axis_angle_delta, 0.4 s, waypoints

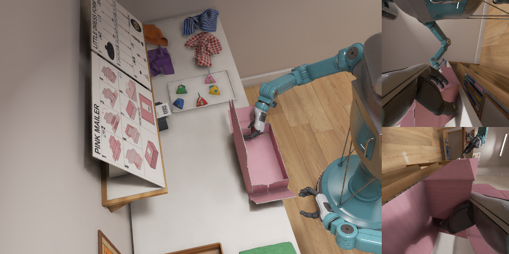R 623 -117 804, 68 2 -73, 2 100 5, 0, tips 15 37 124, 21 50 125, 4 51 125. L 483 261 840, 59 -43 -68, 27 90 -34, 50, tips 15 -14 124, 21 -79 125, 4 -79 125. Base. Camera 821 822 2213, 3 -59 -80, -98 12 -12

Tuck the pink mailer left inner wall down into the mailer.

right position: 0.0 0.0 -0.4; rotation: -0.22 -0.97 0.08 0.1; thumb: 0.4 1.2 -0.4; index: -0.1 -0.6 -0.2; middle: 0.1 -0.5 -0.3
left position: 4.8 -0.2 -2.3; rotation: -0.70 -0.44 -0.56 8.5; gripper: 5.0; thumb: 0.0 0.0 0.0; index: 0.0 0.0 -0.1; middle: 0.0 0.0 0.0
base: 0.0 0.0 0.0
